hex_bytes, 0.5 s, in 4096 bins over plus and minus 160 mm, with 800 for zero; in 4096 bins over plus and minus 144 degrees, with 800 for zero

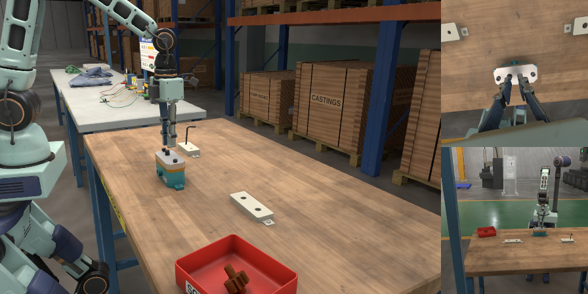R -153 302 983, 0 100 -1, 58 0 -81, 19. Base. Camera 431, 0 31 95, 100 0 0

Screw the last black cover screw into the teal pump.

8257338087FF7FF4AFDCB800800800
